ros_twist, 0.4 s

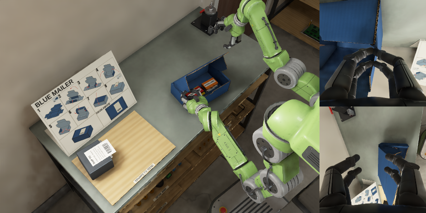R 612 -121 296, 40 0 -92, -92 3 -40, 59, tips 18 -37 147, 18 38 147, -18 38 146, -18 -37 147. L 557 118 108, 85 -27 -45, 25 96 -10, 0, tips 17 5 145, 18 -4 146, -18 -5 145, -18 8 145. Base. Camera -70 756 1338, 44 -33 -83, -60 -80 0

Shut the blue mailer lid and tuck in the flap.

right_twist: {linear: {x: -0.006, y: 0.254, z: -0.005}, angular: {x: -0.03, y: 0.04, z: 0.04}}
right_gripper: {position: 0.060}
right_thumb: {thumb_x: 0.000, thumb_y: 0.000, thumb_z: 0.000}
right_index: {index_x: 0.000, index_y: 0.000, index_z: 0.000}
right_middle: {middle_x: 0.000, middle_y: 0.000, middle_z: 0.000}
right_ring: {ring_x: 0.000, ring_y: 0.000, ring_z: 0.000}
left_twist: {linear: {x: -0.001, y: 0.001, z: 0.000}, angular: {x: 0.00, y: 0.00, z: 0.00}}
left_gripper: {position: 0.000}
left_thumb: {thumb_x: 0.000, thumb_y: 0.000, thumb_z: 0.000}
left_index: {index_x: 0.000, index_y: 0.000, index_z: 0.000}
left_middle: {middle_x: 0.000, middle_y: 0.000, middle_z: 0.000}
left_ring: {ring_x: 0.000, ring_y: 0.000, ring_z: 0.000}
cmd_vel: {linear: {x: 0.000, y: 0.000}, angular: {z: 0.000}}
